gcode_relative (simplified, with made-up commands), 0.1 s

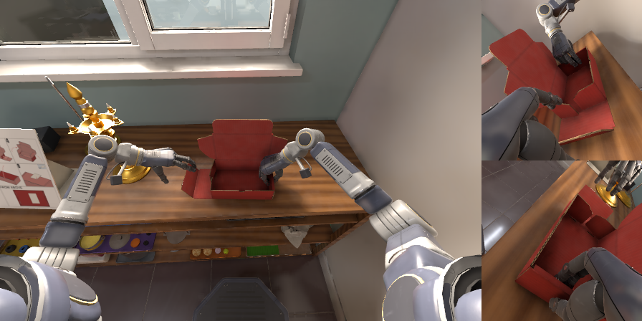R 502 -114 37, 1 -6 -100, 1 100 -6, 3, tips 16 33 124, 25 51 124, 7 51 124, -10 43 56, -22 41 52. L 493 230 95, 8 -30 -95, -25 92 -31, 96, tips 22 8 125, 24 -106 124, 6 -109 125, -10 -40 68, -23 -38 65. Base. Head 0 50. Camera 111 1 632, 64 0 -77, 0 -100 0

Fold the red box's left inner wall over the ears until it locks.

T1 G91 G1 X0.0 Y0.0 Z0.0 A0.0 B0.0 C0.0 S0.0
T2 G91 G1 X-0.3 Y-0.4 Z-0.4
T2 M100 (thumb) -2.4 0.8 -0.4
T2 M100 (ring) -0.5 0.2 -1.1
T2 M100 (little) -0.2 -0.5 -2.8
